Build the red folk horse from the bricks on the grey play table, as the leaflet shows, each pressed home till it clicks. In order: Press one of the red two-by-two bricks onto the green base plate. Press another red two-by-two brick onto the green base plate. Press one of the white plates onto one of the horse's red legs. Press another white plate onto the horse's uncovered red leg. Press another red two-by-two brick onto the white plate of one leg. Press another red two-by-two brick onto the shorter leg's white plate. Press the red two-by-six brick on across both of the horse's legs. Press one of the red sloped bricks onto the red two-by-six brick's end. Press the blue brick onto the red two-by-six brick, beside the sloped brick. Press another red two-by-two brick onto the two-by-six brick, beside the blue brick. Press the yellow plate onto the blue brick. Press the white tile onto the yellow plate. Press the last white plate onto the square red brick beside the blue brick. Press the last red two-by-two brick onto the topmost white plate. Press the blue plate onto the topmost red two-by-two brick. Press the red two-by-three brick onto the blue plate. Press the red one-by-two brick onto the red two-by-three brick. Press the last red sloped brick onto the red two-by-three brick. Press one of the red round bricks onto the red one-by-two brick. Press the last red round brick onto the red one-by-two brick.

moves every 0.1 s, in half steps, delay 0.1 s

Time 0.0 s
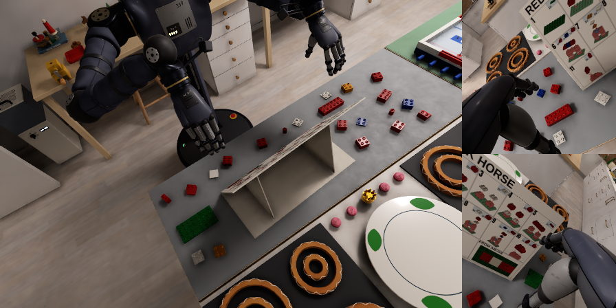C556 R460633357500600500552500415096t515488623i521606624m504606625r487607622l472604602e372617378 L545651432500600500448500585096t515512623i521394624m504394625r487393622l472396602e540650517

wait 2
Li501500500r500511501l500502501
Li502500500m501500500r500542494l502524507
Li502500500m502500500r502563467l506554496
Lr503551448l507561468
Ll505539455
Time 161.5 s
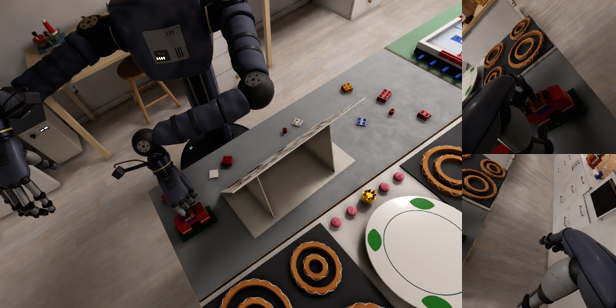C556 R371617317500600500530500404096t515488623i521606624m504606625r487607622l472604602e315611387 L430674325500600499448500585028t516483606i516423609m506456574r490460566l478461559e492619376

Li500501498
Li500500499
L500498502i500501499r500499500
L506494513500502500500t500499500
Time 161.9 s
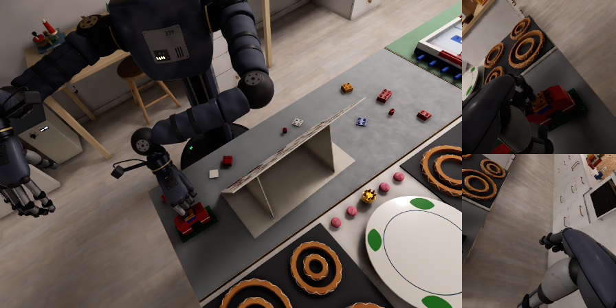C556 R371617317500600500530500404096t515488623i521606624m504606625r487607622l472604602e315611387 L430675324500600500448500585027t516483606i516424608m506456574r490460566l479461560e492619376

L514494528500506500500i500501500
L526508553500516500500
L537524576500526500500
L540532587500530500500e576508526
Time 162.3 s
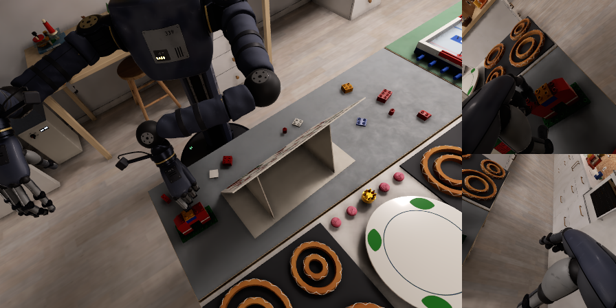C556 R371617317500600500530500404096t515488623i521606624m504606625r487607622l472604602e315611387 L435676335500600499458501591026t516482606i516425607m506456574r490460566l479461560e503621378

L541536589502532500500e575506530
L541540589502532500500e571512534
L538544586502532500500e570518539
L532548572500528500500e553520535
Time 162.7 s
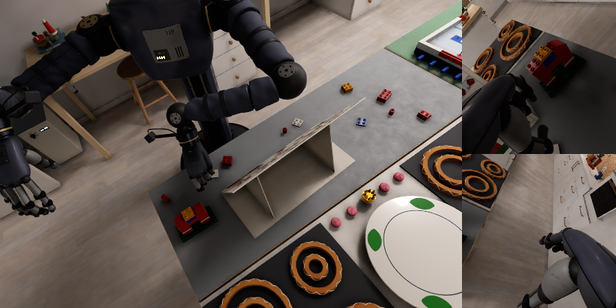C556 R371617317500600500530500404096t515488623i521606624m504606625r487607622l472604602e315611387 L444685355500600500482500598026t516482606i516425607m506456574r490460566l479461560e519623386

L526550555500524500500
L514546528502518500500
L503536510502510500500
L500520500
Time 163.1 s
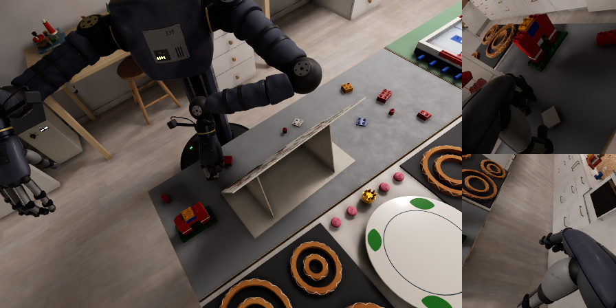C556 R371617317500600500530500404096t515488623i521606624m504606625r487607622l472604602e315611387 L447694362500600500495500600026t516482606i516425607m506456574r490460566l479461560e525627391

hold
hold
hold
L498510500
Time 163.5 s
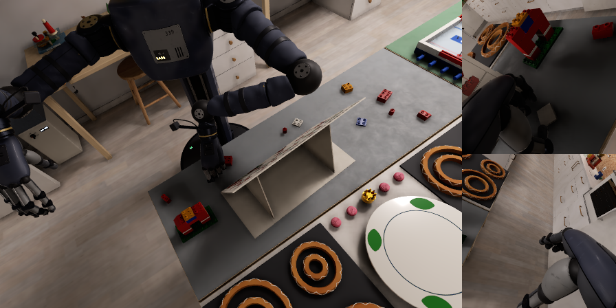C556 R371617317500600500530500404096t515488623i521606624m504606625r487607622l472604602e315611387 L447695362500600500495500600026t516482606i516425607m506456574r490460566l479461560e525628391

L498520500
L498524500
L500522500
L500518500
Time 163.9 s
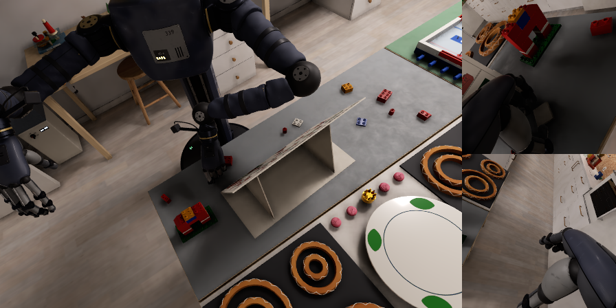C556 R371617317500600500530500404096t515488623i521606624m504606625r487607622l472604602e315611387 L447700362500600500495500600026t516482606i516425607m506456574r490460566l479461560e524631391

L500510500
L500504500
L500502500
hold
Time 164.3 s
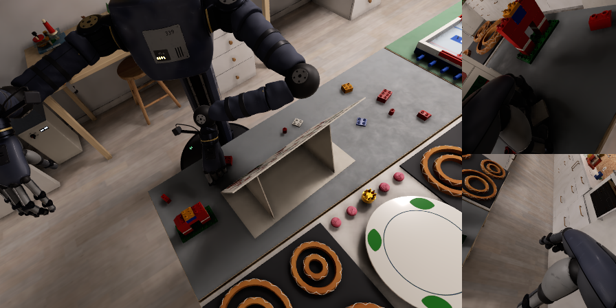C556 R371617317500600500530500404096t515488623i521606624m504606625r487607622l472604602e315611387 L447702362500600500495500600026t516482606i516425607m506456574r490460566l479461560e524631391

hold
Lt501495500i501505500
hold
Lt500496500
Li500505500
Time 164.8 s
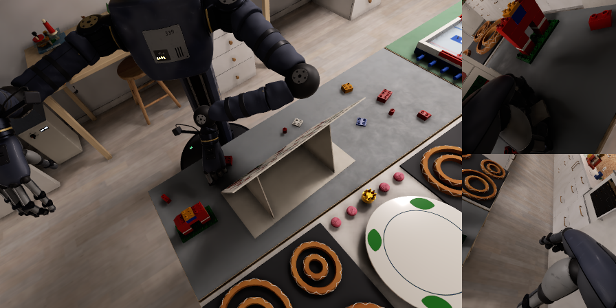C556 R371617317500600500530500404096t515488623i521606624m504606625r487607622l472604602e315611387 L447702362500600500495500600019t517477606i517429607m506456574r490460566l479461560e524631391

Lt500499500i500505500
Lt500498500
Lt500501500i500500501
Lt500498499i500502499m500500499r500500499l500500499
Lt500497499i500503499m500500497r500500497l500500497
Ll501500497
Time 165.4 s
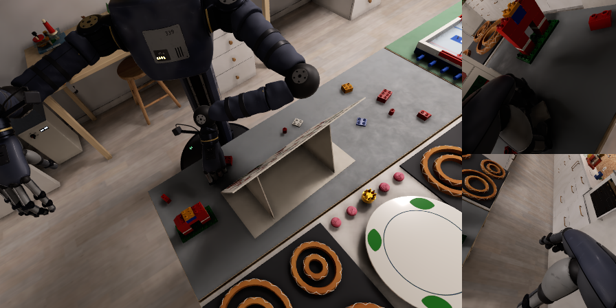C556 R371617317500600500530500404096t515488623i521606624m504606625r487607622l472604602e315611387 L447701362500600500495500600017t517476606i517433608m506456573r490460565l479461559e524631391

Lt501496499i501504499m500500497r500500497
Lm500500497r500500497l501499497
Lm500500497
Lt500497499m500500497r500500497l500500498
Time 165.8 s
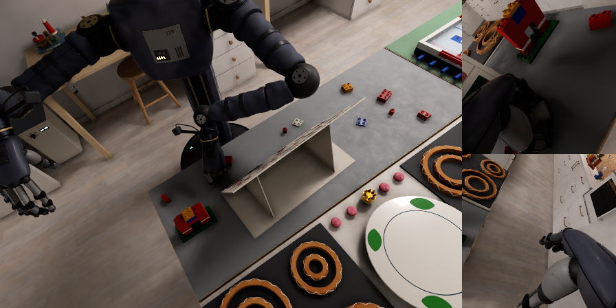C556 R371617317500600500530500404096t515488623i521606624m504606625r487607622l472604602e315611387 L447701362500600500495500600015t517475606i518433608m506456569r490460562l479461555e524631391

Li500505498m500500497r500499497l500500498
hold
Lm500499498l500499499
L500500500
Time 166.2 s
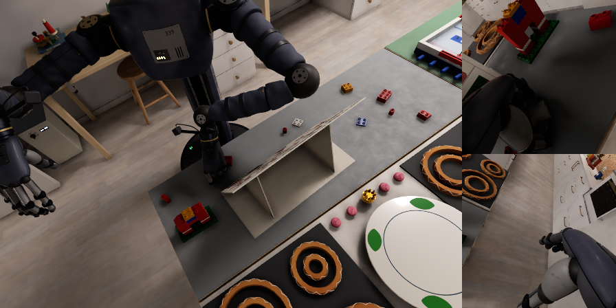C556 R371617317500600500530500404096t515488623i521606624m504606625r487607622l472604602e315611387 L447701362500600500495500600015t517475607i517433608m506456566r490459558l479460553e524631391

Lm500499499r499499499l500499499
L500496500e499492496
L500492500
L500480500500498500500
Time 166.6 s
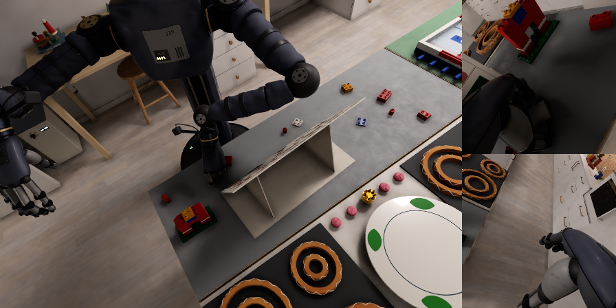C556 R371617317500600500530500404096t515488623i521606624m504606625r487607622l472604602e315612387 L447701362500600500495500600016t517475607i517433608m506455565r490458558l478459552e524630391

L500464500500496500500
L497444494500492500500
L493424481500484500500e492462483
L488418459500478500500e476458475
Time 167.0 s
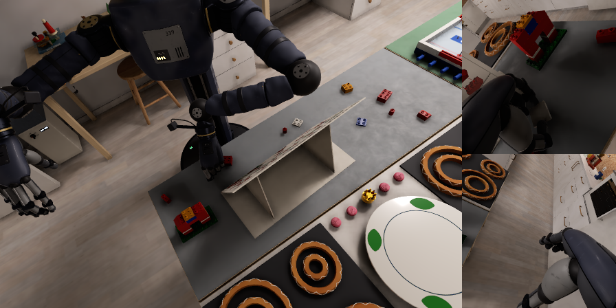C556 R372617317500600500530500404096t515488623i521606624m504606625r487607622l472604602e315611387 L446686359500600500486500599016t517475607i517433608m506455565r490458558l478459552e523625389

L481428434500476500500e464464471
L474444417500476500500e453472468
L473458407500476500500e447478469
L472468403498474500500e439486470
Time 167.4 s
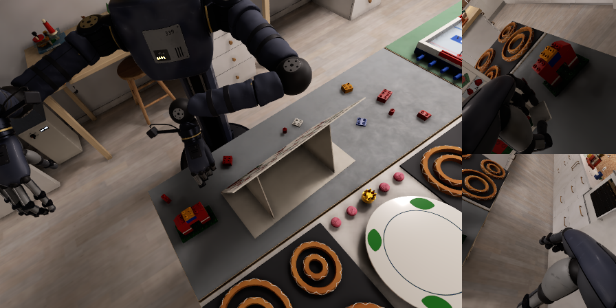C556 R371617317500600500530500404096t515488623i521606624m504606625r487607622l472604602e315612387 L441676343500600500470500595016t517475607i517433608m506455565r490458558l478459552e513619382

L472472399498474500500e436490473
L473480405498478500500e436492477
L476488414498480500500e437494481
L483498436498484500500e450498487
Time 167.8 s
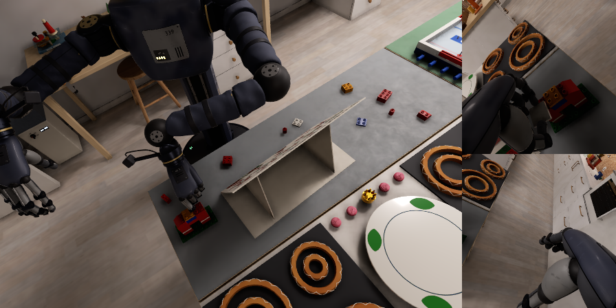C556 R371617317500600500530500404096t515488623i521606624m504606625r487607622l472604602e315611387 L436671323500600500454500589016t517475607i517433608m506455565r490458558l478459552e499617377

L491510467498490500500
L498516488
L500512498
L500506500
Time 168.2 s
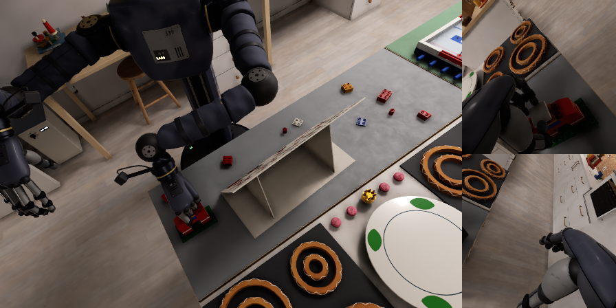C556 R371617317500600500530500404096t515488623i521606624m504606625r487607622l472604602e315611387 L434674318499600500450500586016t517475607i517433608m506455565r490458558l478459552e495618376

hold
L500502500
hold
hold
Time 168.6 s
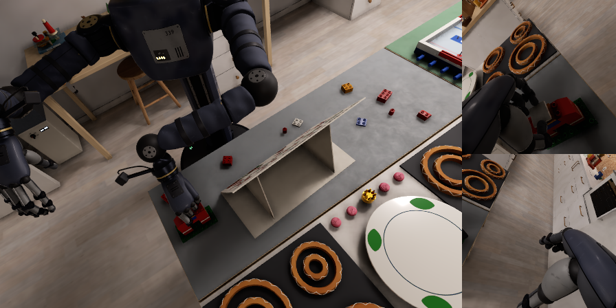C556 R371617317500600500530500404096t515488623i521606624m504606625r487607622l472604602e315611387 L434674318499600499450500587016t517475607i517433608m506455565r490458558l478459552e495618376

hold
L502504500501498508500
L502508500502498516500
L502508500502498514500
L502504500501498508500
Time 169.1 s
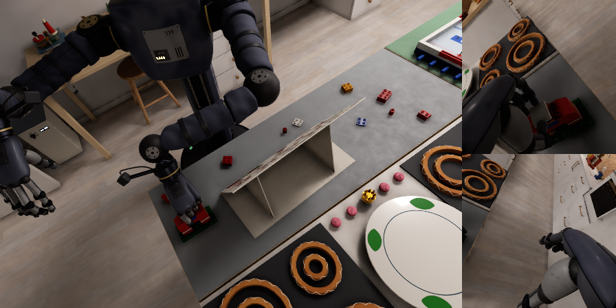C556 R371617317500600500530500404096t515488623i521606624m504606625r487607622l472604602e315611387 L434676318492600500449495586016t517475607i517433608m506455565r490458558l478459552e498620377

L500502500
L498504500t499497498i501505498
L500508500
L500510500
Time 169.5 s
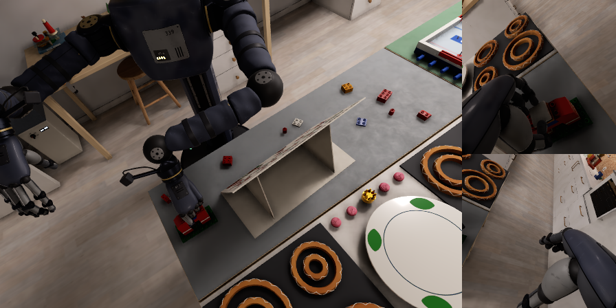C556 R371617317500600500530500404096t515488623i521606624m504606625r487607622l472604602e315611387 L434676318490600500449495586016t517475607i517433608m506455565r490458558l478459552e498621377

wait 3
L502504500t499499499i500503499
L502502500t500500501i500501500
Lt500502500i500499500
L502500502t500503500i500497500
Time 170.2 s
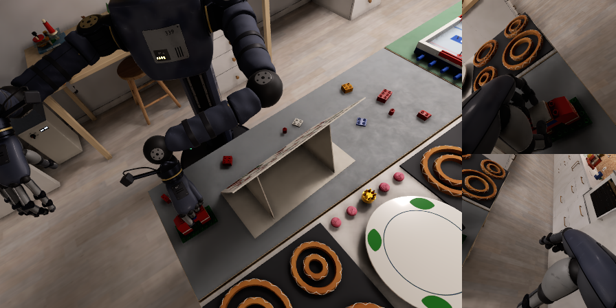C556 R371617317500600500530500404096t515488623i521606624m504606625r487607622l472604602e315612387 L434676318490600500449495586017t517476607i517432608m506455565r490458558l478459552e498621377

L500498502t500505500i500495500
L498494502t499506500i499492500m500501502r500500502l500500502
L495484505500500498500m500501505r501502503
L491478511499502494500m500500506r500501506l500502505
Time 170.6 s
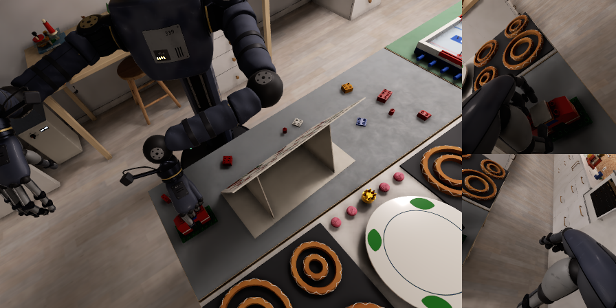C556 R371617317500600500530500404096t515488623i521606624m504606625r487607622l472604602e315611387 L434674319491600500449495586027t516482606i516424608m506456568r490459560l478459554e498620377

L481486525498502488500m500500506r500501505l501501504
L473500536500500484500m500500504r500500504l500500503
L480518527m500501503l501500502
L493530509501500496500r500500502e490508499
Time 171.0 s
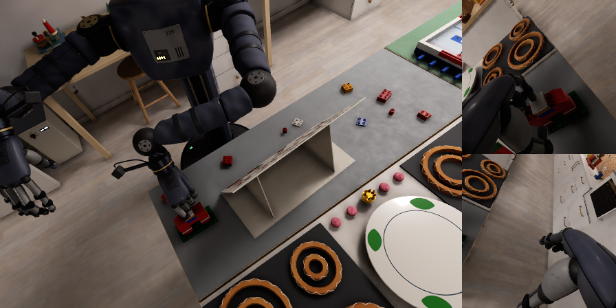C556 R371617317500600500530500404096t515488623i521606624m504606625r487607622l472604602e315611387 L430675324499600500449500586028t516483606i516424608m506456573r490460565l478460558e493620376

L502532500502500500500m500500501
L502532502504500501500l500500501
L500530502i499498503
L498522502i499498505
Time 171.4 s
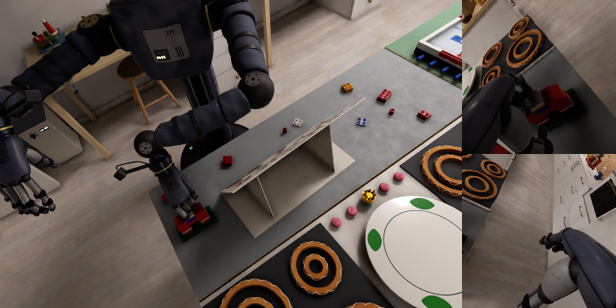C556 R371617318500600500530500404096t515488623i521606624m504606625r487607622l472604602e315611387 L430677324499600499448501586027t516483606i517425603m506456574r490460566l479461559e492620376

L498504502504502499500i499497506
L498484502502502500500i499497507
L500480502502500500500i499497505
L500482500
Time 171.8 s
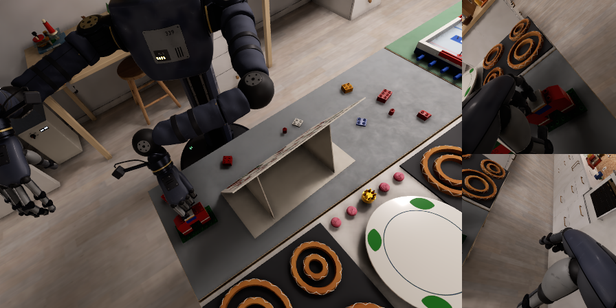C556 R371617317500600500530500404096t515488623i521606624m504606625r487607622l472604602e315612387 L430674324500600500449500586028t516483606i516422610m506456574r490460566l479461559e492619376

L500488502i500501498
hold
hold
hold
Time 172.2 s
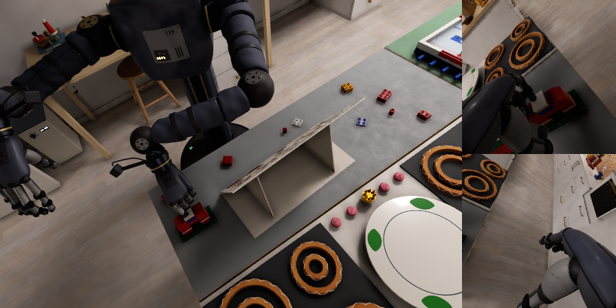C556 R371617317500600500530500404096t515488623i521606624m504606625r487607622l472604602e315612387 L430673324500600500449500586028t516483606i516423608m506456574r490460566l479461559e492619376

L510488513500504500500t500499500i500501499
L522472529500508500500
L539456547500518500500e564472513
L553448559500528500500e590462524
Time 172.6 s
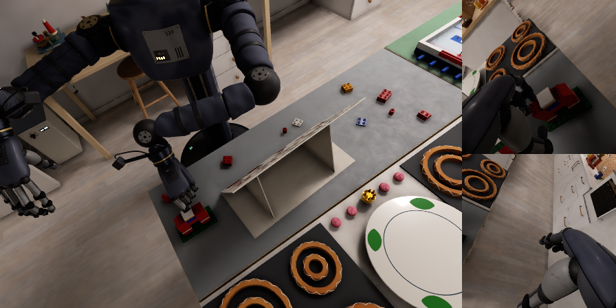C556 R371617317500600500530500404096t515488623i521606624m504606625r487607622l472604602e315611387 L436666332500600500458500591026t516482606i516424607m506456574r490460566l479461559e501615377

L569452563500534500500
L581458559502536500500
L588462552502536500500
L591468548502534500500
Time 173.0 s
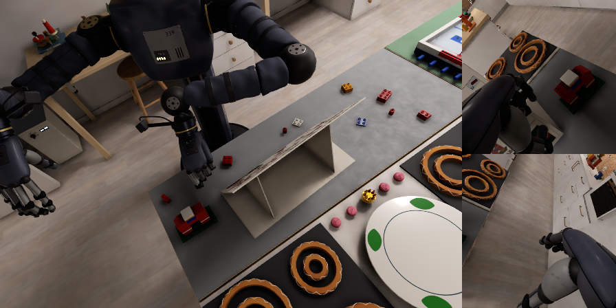C556 R371617317500600500530500404096t515488623i521606624m504606625r487607622l472604602e315612387 L451658343500600499480501598026t516482606i516424607m506456574r490460566l479461559e525610388

L593472548502532500500e608484592
L595474545500532500500e604486607
L597478543500530500500e593490618
L599480543502528500500
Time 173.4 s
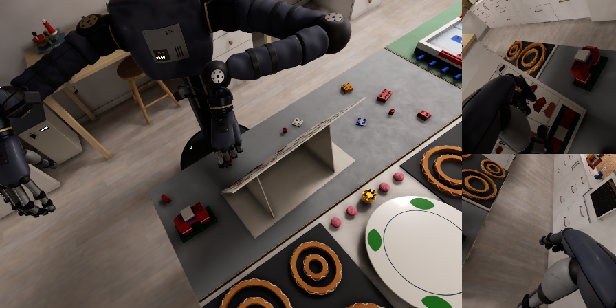C556 R371617317500600500530500404096t515488623i521606624m504606625r487607622l472604602e315612387 L472652353500600499504501600026t516482606i516424607m506456574r490460566l479461559e547607411

L597480543502528500500
L595484545500528500500
L596494549500524500500
L593502556502522500500
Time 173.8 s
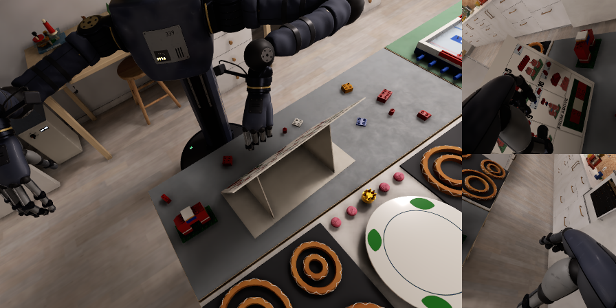C556 R371617317500600500530500404096t515488623i521606624m504606625r487607622l472604602e315612387 L495649364500600500526500597026t516482606i516424607m506456574r490460566l479461559e559608440

L587512561502522500500
L582524565500520500500
L572538571500518500500
L561548574500518498500
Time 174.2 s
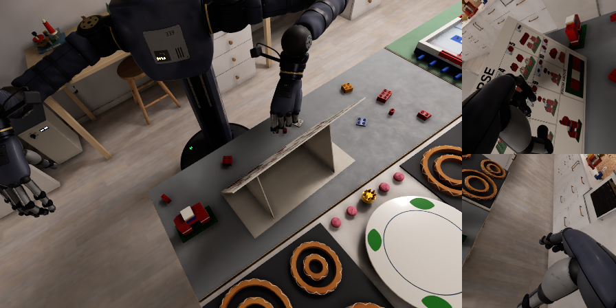C556 R371617317500600500530500404096t515488623i521606624m504606625r487607622l472604602e315612387 L511654377499600500538500593026t516482606i516424607m506456574r490460566l479461559e560609469

L549556574500516498500
L539566575502514500500e474498588
L533572574502512500500e473502579
L530574571500512500500
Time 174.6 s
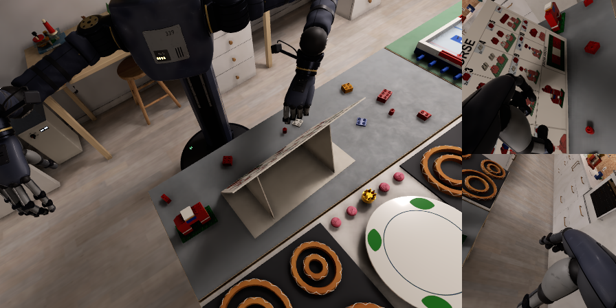C556 R371617317500600500530500404096t515488623i521606624m504606625r487607622l472604602e315611387 L521670396500600500549500587026t516482606i516424607m506456574r490460566l479461559e554608490

L528578569500510500500
L525580565500510500500
L521578552500508498500
L515574536502506498500e497508508
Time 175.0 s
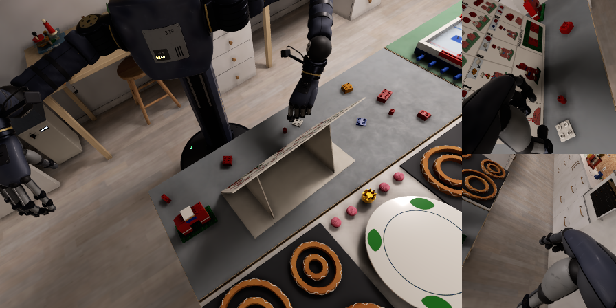C556 R371617317500600500530500404096t515488623i521606624m504606625r487607622l472604602e315611387 L525686407500600499554501584026t516482606i516424607m506456574r490460566l479461559e549607499

L509560519502504500500
L503540506500504500500
L500520500
hold
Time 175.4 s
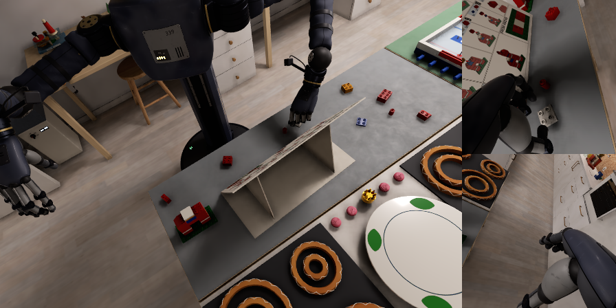C556 R371617317500600500530500404096t515488623i521606624m504606625r487607622l472604602e315611387 L526695410500600500556500583026t516482606i516424607m506456574r490460566l479461559e550609497

hold
hold
L500510500
L500520502
L500524502
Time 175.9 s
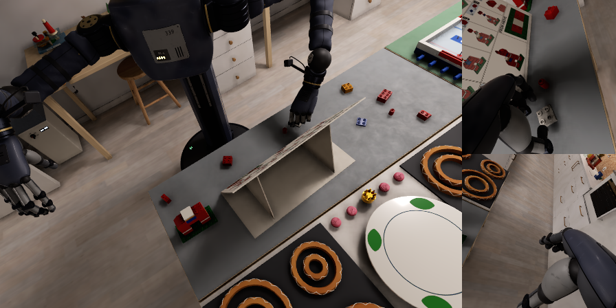C556 R371617317500600500530500404096t515488623i521606624m504606625r487607622l472604602e315611387 L526697410500600500556500583026t516482606i516424607m506456574r490460566l479461559e551609496

L500522500
L500516500
L500510500
hold
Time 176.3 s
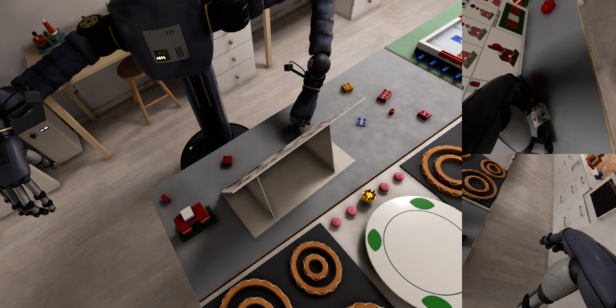C556 R371617317500600500530500404096t515488623i521606624m504606625r487607622l472604602e315611387 L526701410500600500556500583026t516482606i516424607m506456574r490460566l479461559e552609494

L500502500
hold
hold
Lt501496500i501504500
Lt501495500i501505500
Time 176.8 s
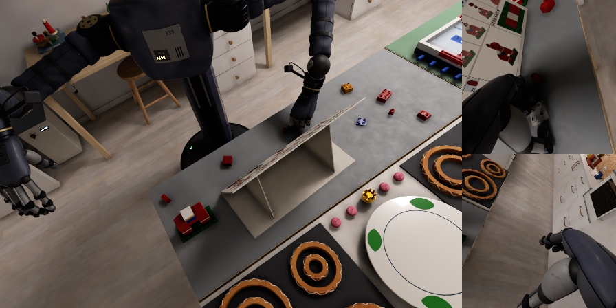C556 R371617317500600500530500404096t515488623i521606624m504606625r487607622l472604602e315611387 L526702410500600500556500583025t516481606i516425607m506456574r490460566l479461559e552609493

hold
Li500505500
Li500505500
Li500505500
